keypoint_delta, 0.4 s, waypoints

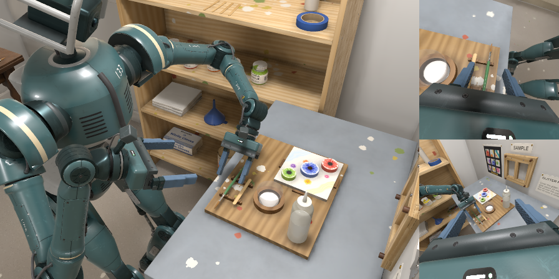R -83 556 548, 84 38 40, 44 -3 -90, 110. L 37 827 750, -36 71 -61, -86 0 51, 63. Base. Camera 1726, -2 67 74, 100 3 0

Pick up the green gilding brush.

L500543501531501482471501518 B500500500
